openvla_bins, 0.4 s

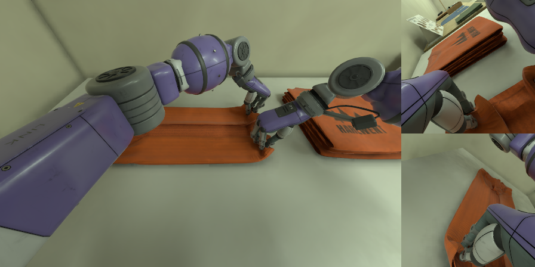R 187 33 399, 0 66 75, -100 -4 3, 0, tips 15 37 125, 22 52 126, 3 53 125, -13 47 122. L 191 -83 502, 0 66 75, -99 8 -7, 0, tips 15 -36 125, 21 -50 126, 8 -50 125, -12 -47 122. Base. Head 0 49. Camera 1164, 0 -66 -75

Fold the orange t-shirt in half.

109 112 109 128 126 126 0 128 128 128 128 128 128 128 128 128 128 128 128 109 111 109 129 131 122 0 128 128 128 128 128 128 128 128 128 128 128 128 128 128 128 128 128
